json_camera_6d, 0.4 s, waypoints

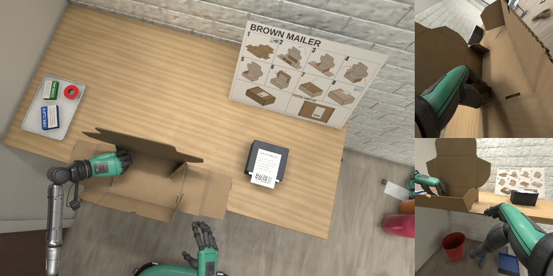R -56 337 973, -49 -38 78, 33 -91 -23, 96, tips 15 -12 123, 21 104 125, 4 106 126, -12 107 122, -27 101 104. L -285 89 1016, 22 -13 97, -97 6 23, 0, tips 13 -38 122, 21 -53 126, 4 -50 123, -12 -57 121, -27 -63 109. Base. Camera 1874, 0 -25 -97
{"right": {"position": [-0.056, 0.337, 0.973], "rotation": [-0.805, -0.146, -0.575, 0.331, -0.915, -0.232], "gripper": 0.096, "thumb": [0.015, -0.012, 0.123], "index": [0.021, 0.104, 0.125], "middle": [0.004, 0.106, 0.126], "ring": [-0.012, 0.107, 0.122], "little": [-0.027, 0.101, 0.104]}, "left": {"position": [-0.285, 0.089, 1.016], "rotation": [0.089, 0.989, 0.115, -0.972, 0.061, 0.226], "gripper": 0.000, "thumb": [0.013, -0.038, 0.122], "index": [0.021, -0.053, 0.126], "middle": [0.004, -0.050, 0.123], "ring": [-0.012, -0.057, 0.121], "little": [-0.027, -0.063, 0.109]}, "base": [0.000, 0.000, 0.000]}

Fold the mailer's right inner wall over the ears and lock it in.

{"right": {"position": [-0.059, 0.328, 1.030], "rotation": [-0.732, -0.089, -0.675, 0.393, -0.865, -0.312], "gripper": 0.096, "thumb": [0.015, -0.013, 0.124], "index": [0.021, 0.105, 0.125], "middle": [0.004, 0.106, 0.126], "ring": [-0.012, 0.107, 0.122], "little": [-0.028, 0.104, 0.103]}, "left": {"position": [-0.284, 0.094, 1.032], "rotation": [0.077, 0.992, 0.100, -0.972, 0.052, 0.228], "gripper": 0.000, "thumb": [0.017, -0.049, 0.119], "index": [0.020, -0.040, 0.122], "middle": [0.004, -0.049, 0.122], "ring": [-0.012, -0.057, 0.121], "little": [-0.027, -0.065, 0.110]}, "base": [0.000, 0.000, 0.000]}
